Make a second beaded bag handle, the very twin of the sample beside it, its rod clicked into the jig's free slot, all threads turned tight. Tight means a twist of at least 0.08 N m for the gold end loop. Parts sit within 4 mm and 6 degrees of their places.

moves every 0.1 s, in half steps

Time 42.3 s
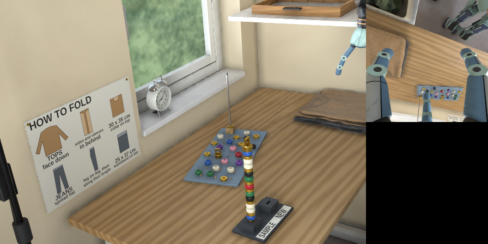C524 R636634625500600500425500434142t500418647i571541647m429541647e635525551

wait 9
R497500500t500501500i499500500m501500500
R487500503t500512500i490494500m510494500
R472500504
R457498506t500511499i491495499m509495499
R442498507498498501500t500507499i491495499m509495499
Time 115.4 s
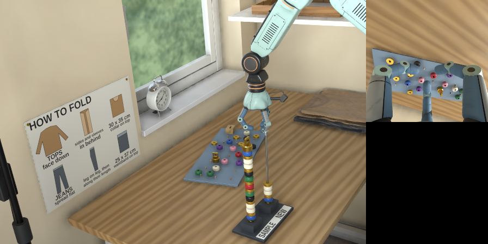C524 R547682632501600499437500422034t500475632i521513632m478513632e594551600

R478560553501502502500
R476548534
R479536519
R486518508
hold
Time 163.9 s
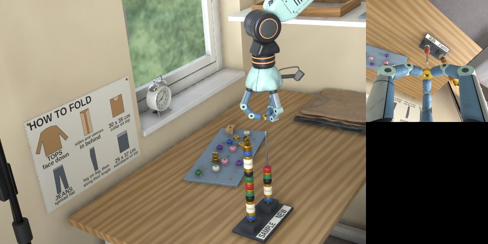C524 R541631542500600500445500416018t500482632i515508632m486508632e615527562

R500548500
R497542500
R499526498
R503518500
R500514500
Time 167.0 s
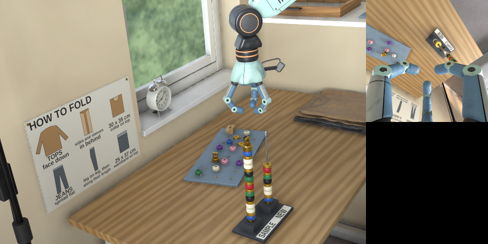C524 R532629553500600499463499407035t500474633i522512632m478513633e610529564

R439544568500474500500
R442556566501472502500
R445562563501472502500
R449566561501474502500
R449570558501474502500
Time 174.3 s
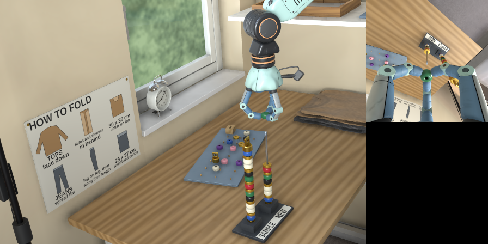C524 R541631542500600500445500417019t500482632i515508632m485508632e615527562

R502548499
R499544498
R499528498
R500518500
R500514500
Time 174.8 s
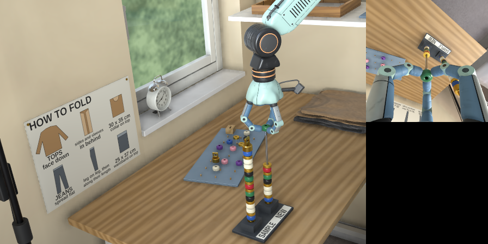C524 R541641542500600500445500416019t500482632i515508632m485508632e611529561

R500514500
R500516500t500503499m504496498
R500524500
R500530500
R500538500
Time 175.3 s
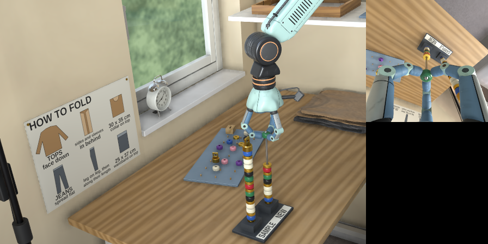C524 R541646542500600500445500416019t500482632i515508632m485507632e608531560

R500540500
R500536500
R500526500
R501514502
hold
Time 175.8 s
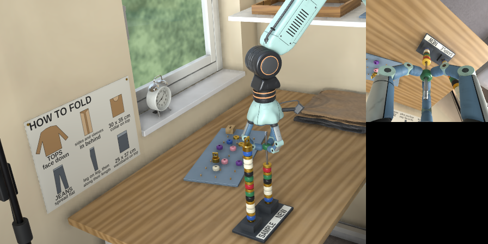C524 R541655542500600500445500417019t500482632i515508632m485507632e603533559

R500500500
hold
Rt500503499i497498499m504498498
R500496500t500501500i499499500m501499500
R501492502t500499500i501501500m499500500
R501482502t500497500i503502500m497501500
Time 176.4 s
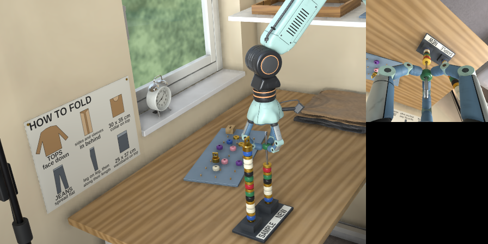C524 R541654542500600500445500416020t500481633i515508632m484508633e604533559

R501468502t500495499i504503499m496502499
R501450502t500494500i506503500m494504500
R500434503t500496500
R500418516m497503500
R499412534
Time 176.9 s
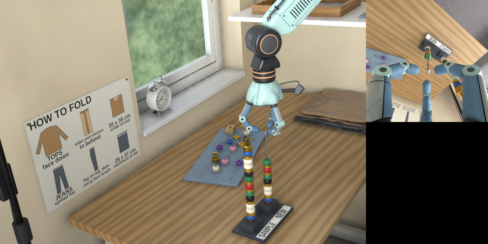C524 R541639544500600500445500416034t500475632i521512632m478512633e612528562

R498432562500502500500
R498462588
R495490603
R496512605500502497500
R496528605
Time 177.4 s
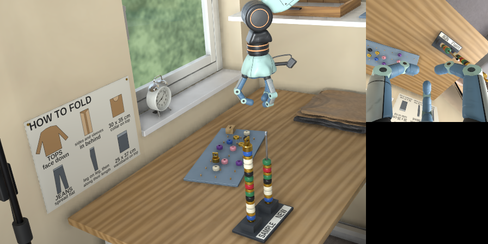C524 R541630567500600499444499417035t500475632i522512632m478513632e617526569

R496538602503502500500
R498546601
R498550598501502502500
R497552596
R496554595
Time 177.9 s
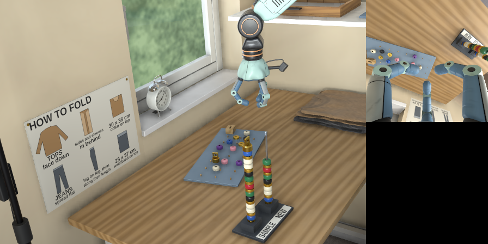C524 R540642594500600499443499418035t500475632i522512632m478513632e611531577

R496558592502502499500
R496560592
R496562589503502500500
R498562588
R498564588501502502500
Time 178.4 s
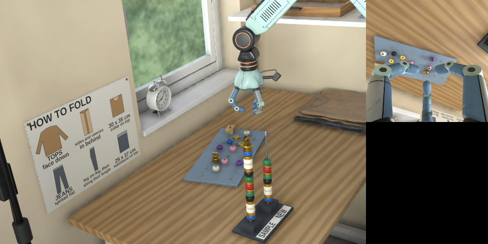C524 R540658619501600499441500419035t500475632i522512632m478513632e600541590

R497566586
R497568586
R496570585503502500500
R496572582
R496572579501502502500
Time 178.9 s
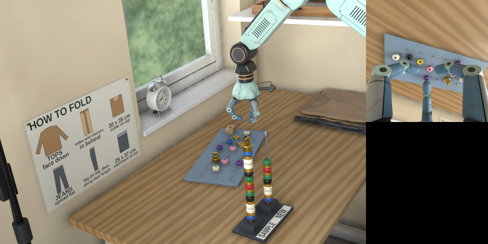C524 R539677643500600499440500420035t500475632i522512632m478513632e592556605

R498566568501502502500
R499558554
R498548537
R497536522
R499520511
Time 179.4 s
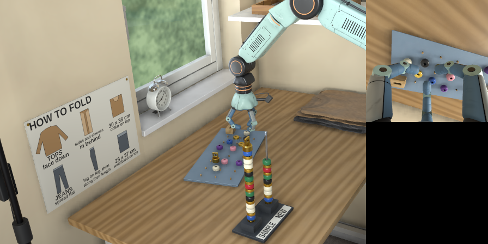C524 R539691656500600500440500420035t500475632i522512632m478513632e589570614

hold
R500500500
hold
R500502500
R500518503
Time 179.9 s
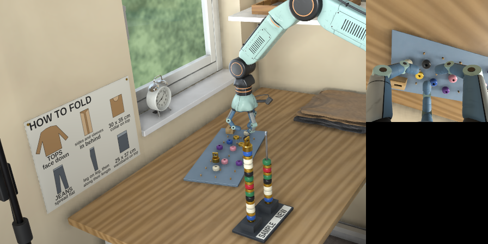C524 R539693657500600500440500420035t500475632i522512632m478513632e588571615

R502536506
R502542503
R501538502
R500530500
R500522500
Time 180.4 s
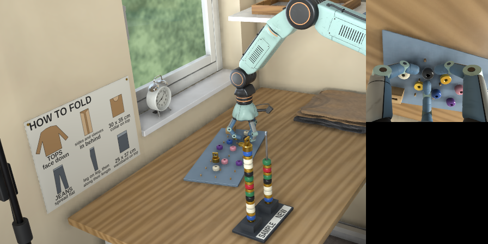C524 R540702657500600500440500420035t500475632i522512632m478513632e586577617

R500514500
R500510500
hold
Ri500500501m500500501
hold
Rt500501501
Rt500505501i496498501m504498501
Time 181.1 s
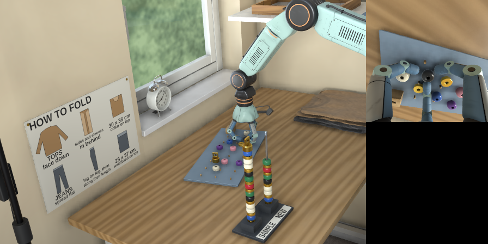C524 R540703657500600500440500420034t500475632i522512632m478513632e586579617

hold
Ri496498500
Rt500504500i495498500m505497500
Ri495498500
Rt500503500i496498500m504497500
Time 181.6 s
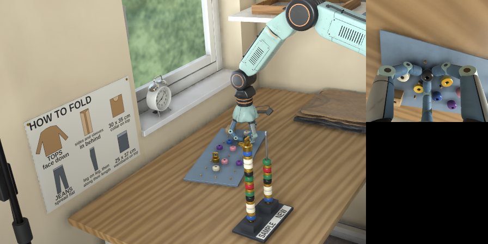C524 R540703658500600500440500420022t500481633i516510633m483510633e586579617

Rt500503500i496497500m504497500
Rt500504500i498499500m502499500
Rt500500499i498499499m502499499
Rt500502498i496498497m504498497
R499504498t500502497i494497496m506497496
R500496500t500503498
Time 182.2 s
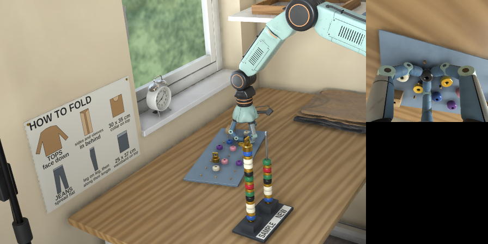C524 R539703657500600500440500420019t500482632i515509632m485508632e586579617

R502486499
R501464494
R499446486
R501432466
R502422448
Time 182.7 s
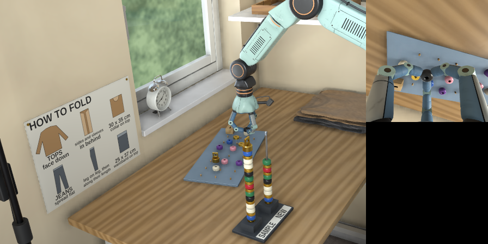C524 R540690652500600500439500420019t500482632i515509632m485508632e588569613

R502418432
R502422425499498498500
R503428419
R502432415499498498500
R502434412
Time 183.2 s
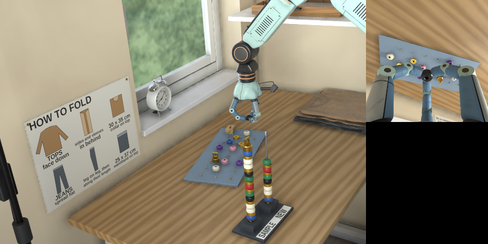C524 R540670631500600501441500420019t500482632i515509632m485508632e595550599

R502436409499498498500
R503438406
R503442406497498500500
R503444406
R501446405499498498500
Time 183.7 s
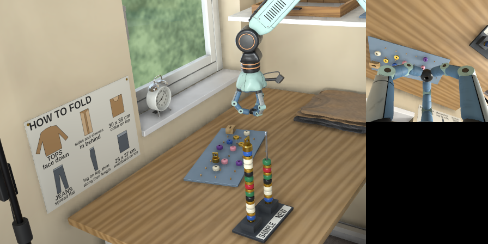C524 R540654605500600500442500419019t500482632i515509632m485508632e603536584

R500448403
R503450401499498498500
R503452401
R500454400497498500500
R501458398
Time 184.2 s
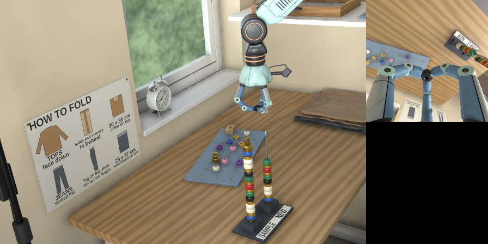C524 R540640578500600500443500418019t500482632i515509632m485508632e612529573

R501462398499498498500
R502464396499496498500
R501470398
R500476406
R500484416
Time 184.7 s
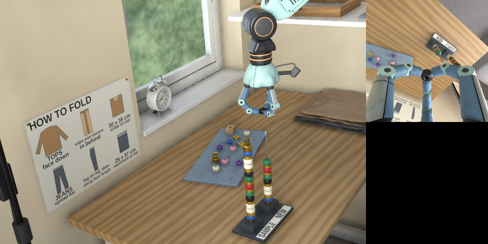C524 R541632551500600501445501417019t500482632i515509632m485508632e616527565

R501492433
R500496454498500501500
R500498477
hold
hold
